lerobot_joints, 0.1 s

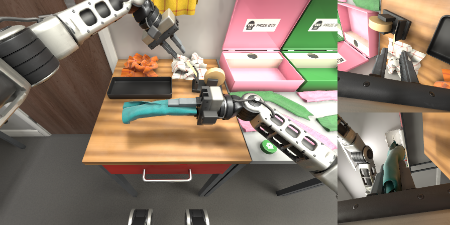R joints 21 38 -39 107 -53 49 10, 377 -9 937, 0 100 0, 0 0 -100, 22. L joints 83 9 -74 47 -75 69 -151, 604 -33 968, 8 -63 -77, 9 78 -62, 24. Torso joints 383. Base. Head 0 52. Camera 115 0 1249, 62 0 -79, 0 -100 0
{"right_j1.pos": 21.2, "right_j2.pos": 38.4, "right_j3.pos": -39.5, "right_j4.pos": 106.6, "right_j5.pos": -53.4, "right_j6.pos": 49.0, "right_j7.pos": 9.7, "right_grip.pos": 20, "left_j1.pos": 82.9, "left_j2.pos": 9.5, "left_j3.pos": -74.4, "left_j4.pos": 47.5, "left_j5.pos": -75.3, "left_j6.pos": 69.1, "left_j7.pos": -151.4, "left_grip.pos": 22, "t1.pos": 382.7, "forward.pos": 0.0, "left.pos": 0.0, "turn_left.pos": 0.0, "pan.pos": 0.0, "tilt.pos": 52.0}

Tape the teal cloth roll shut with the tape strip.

{"right_j1.pos": 21.2, "right_j2.pos": 38.3, "right_j3.pos": -39.4, "right_j4.pos": 106.6, "right_j5.pos": -53.3, "right_j6.pos": 49.0, "right_j7.pos": 9.6, "right_grip.pos": 11, "left_j1.pos": 82.8, "left_j2.pos": 9.0, "left_j3.pos": -74.4, "left_j4.pos": 46.9, "left_j5.pos": -75.4, "left_j6.pos": 69.0, "left_j7.pos": -151.7, "left_grip.pos": 22, "t1.pos": 382.7, "forward.pos": 0.0, "left.pos": 0.0, "turn_left.pos": 0.0, "pan.pos": 0.0, "tilt.pos": 52.0}
